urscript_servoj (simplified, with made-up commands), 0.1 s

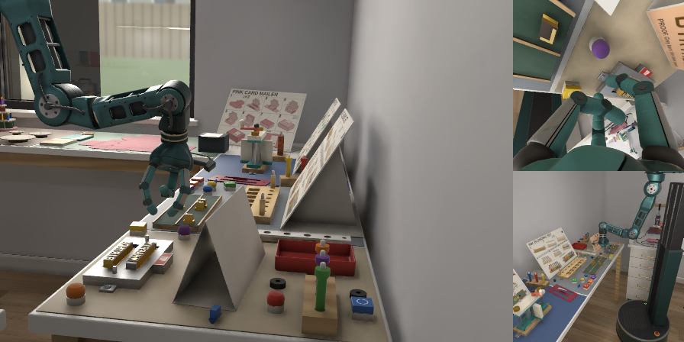R joints 25 11 93 15 -107 90, 385 -185 64, -19 -39 -90, -31 -85 43, 32, tips 0 30 107, 19 11 152, -19 11 153. Torso joints 831. Base. Camera 281 -1251 372, 27 94 -20, 96 -27 4
servoj([0.4448, 0.1924, 1.6157, 0.2593, -1.8624, 1.5665])
rq_move(200)
set_thumb([0.000, 0.030, 0.107])
set_index([0.019, 0.011, 0.152])
set_middle([-0.019, 0.011, 0.153])
set_torso([0.831])
set_base([0.000, 0.000, 0.0000])

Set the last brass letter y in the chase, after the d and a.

servoj([0.2591, 0.1744, 1.6488, 0.2678, -1.8116, 1.7563])
rq_move(199)
set_thumb([0.000, 0.030, 0.106])
set_middle([-0.020, 0.011, 0.153])
set_base([0.000, 0.000, -0.0001])
